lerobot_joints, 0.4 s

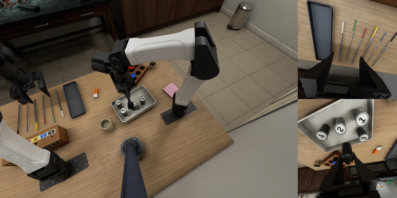R joints 53 -4 110 62 107 52, 240 -87 112, 35 -1 -94, 1 100 -1, 31. L joints 1 22 81 75 89 1, 397 293 110, 5 -1 -100, 0 100 -1, 75. Camera -102 -31 627, 43 -23 -87, -47 -88 0
{"right_j1.pos": 52.9, "right_j2.pos": -4.2, "right_j3.pos": 110.0, "right_j4.pos": 62.0, "right_j5.pos": 106.7, "right_j6.pos": 51.8, "right_grip.pos": 42, "left_j1.pos": 0.8, "left_j2.pos": 21.7, "left_j3.pos": 80.8, "left_j4.pos": 74.9, "left_j5.pos": 89.4, "left_j6.pos": 0.9, "left_grip.pos": 100}

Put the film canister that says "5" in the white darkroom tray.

{"right_j1.pos": 52.9, "right_j2.pos": -3.8, "right_j3.pos": 117.8, "right_j4.pos": 51.2, "right_j5.pos": 106.8, "right_j6.pos": 51.9, "right_grip.pos": 39, "left_j1.pos": 0.8, "left_j2.pos": 21.7, "left_j3.pos": 80.8, "left_j4.pos": 74.9, "left_j5.pos": 89.4, "left_j6.pos": 0.9, "left_grip.pos": 100}
